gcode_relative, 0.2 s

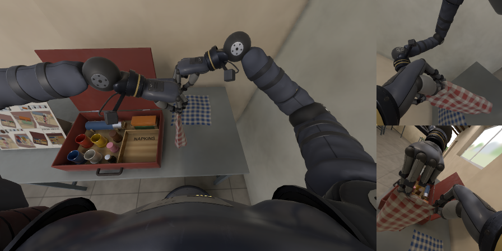R 487 7 398, 4 35 -94, 9 93 35, 0, tips 15 40 125, 24 50 126, 6 48 126, -10 43 56, -22 42 51. L 387 12 398, 16 -35 -92, 8 94 -34, 0, tips 15 -36 125, 25 -48 125, 6 -49 125, -10 -43 56, -22 -42 51. Base. Head -3 58. Camera 119 -4 727, 53 -3 -85, -5 -100 0

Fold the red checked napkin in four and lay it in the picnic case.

G4 P0
